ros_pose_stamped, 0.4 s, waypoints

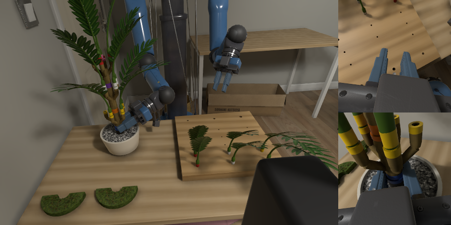R 623 -313 806, 42 -86 -27, -90 -44 0, 29. L 561 93 893, 49 -40 -77, -64 -77 0, 26. Base. Camera 1266 -165 1264, -84 6 -55, 11 99 -6
right_pose: {position: {x: 0.6225, y: -0.3125, z: 0.8065}, orientation: {x: 0.678, y: -0.422, z: 0.511, w: 0.319}}
right_gripper: {position: 0.0294}
left_pose: {position: {x: 0.5614, y: 0.0932, z: 0.8930}, orientation: {x: 0.886, y: -0.320, z: 0.317, w: 0.113}}
left_gripper: {position: 0.0258}
base: {forward: 0.0000, left: 0.0000, turn_left: 0.000}

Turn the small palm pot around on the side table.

right_pose: {position: {x: 0.6215, y: -0.3093, z: 0.8132}, orientation: {x: 0.603, y: -0.515, z: 0.465, w: 0.394}}
right_gripper: {position: 0.0006}
left_pose: {position: {x: 0.5594, y: 0.0941, z: 0.8944}, orientation: {x: 0.885, y: -0.320, z: 0.318, w: 0.113}}
base: {forward: 0.0000, left: -0.0001, turn_left: 0.000}
